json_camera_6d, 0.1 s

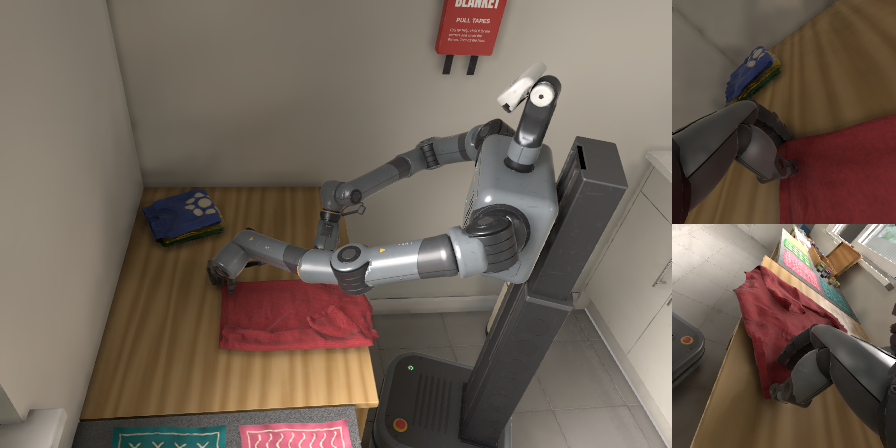R -24 121 1609, -7 76 64, -23 61 -75, 32, tips 17 22 124, 26 71 124, 6 71 124, -15 72 121. L -314 175 1515, -7 76 65, 48 59 -65, 32, tips 17 -23 124, 26 -71 125, 6 -71 124, -15 -72 121. Base. Camera 1156, 8 -76 -65
{"right": {"position": [-0.024, 0.121, 1.609], "rotation": [0.970, 0.201, -0.133, -0.231, 0.615, -0.754], "gripper": 0.032, "thumb": [0.017, 0.022, 0.124], "index": [0.026, 0.071, 0.124], "middle": [0.006, 0.071, 0.124], "ring": [-0.015, 0.072, 0.121]}, "left": {"position": [-0.314, 0.175, 1.515], "rotation": [0.876, -0.266, 0.403, 0.478, 0.592, -0.649], "gripper": 0.032, "thumb": [0.017, -0.023, 0.124], "index": [0.026, -0.071, 0.125], "middle": [0.006, -0.071, 0.124], "ring": [-0.015, -0.072, 0.121]}, "base": [0.000, 0.000, 0.000]}

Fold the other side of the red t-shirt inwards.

{"right": {"position": [-0.024, 0.123, 1.611], "rotation": [0.970, 0.202, -0.133, -0.231, 0.614, -0.754], "gripper": 0.032, "thumb": [0.017, 0.022, 0.124], "index": [0.026, 0.071, 0.124], "middle": [0.006, 0.071, 0.124], "ring": [-0.015, 0.072, 0.121]}, "left": {"position": [-0.314, 0.177, 1.518], "rotation": [0.876, -0.265, 0.403, 0.478, 0.592, -0.649], "gripper": 0.032, "thumb": [0.016, -0.023, 0.124], "index": [0.025, -0.071, 0.125], "middle": [0.006, -0.071, 0.125], "ring": [-0.015, -0.071, 0.121]}, "base": [0.000, 0.000, 0.000]}
